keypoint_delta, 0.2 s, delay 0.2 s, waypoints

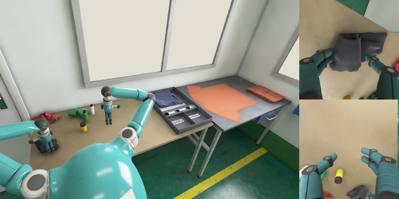R -229 775 870, 0 100 -1, 20 -1 -98, 59, tips 0 -39 145, 12 37 147, -12 38 147. L -607 889 713, -20 96 20, -67 -28 68, 80, tips 0 49 146, 12 -48 147, -12 -48 147. Base. Camera 1727, 5 55 83, 100 -8 0

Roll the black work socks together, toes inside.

R500500500498501503502500495t500500500i500500500m500500500 L496505503510506490497496504t500494500i500508500m500507500 B500500500
